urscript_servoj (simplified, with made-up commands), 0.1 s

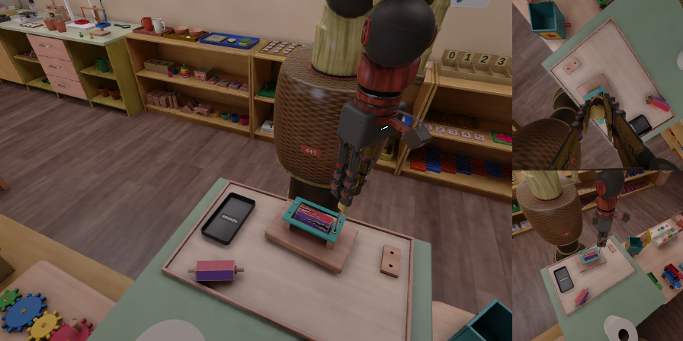R joints -20 4 37 112 -1 27 142, 425 145 932, 0 -1 -100, 86 -52 0, 24. Torso joints 269. Camera 853 170 1312, -67 -36 -65, -47 88 0
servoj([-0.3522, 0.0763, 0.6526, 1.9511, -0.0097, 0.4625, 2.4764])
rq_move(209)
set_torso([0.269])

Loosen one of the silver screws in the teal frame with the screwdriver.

servoj([-0.3561, 0.0804, 0.6583, 1.9536, -0.0147, 0.4489, 1.9701])
rq_move(226)
